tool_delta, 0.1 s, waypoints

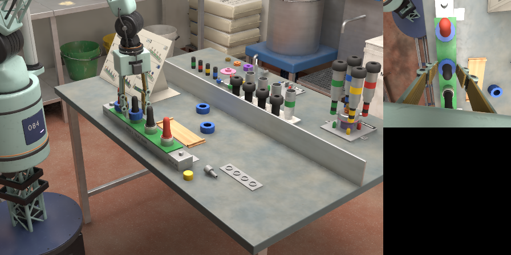R -222 839 1712, 0 100 0, 90 0 44, 63. Base. Camera 939, 0 47 88, 100 0 0

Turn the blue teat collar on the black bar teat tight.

R500500500500500429497 B500500500
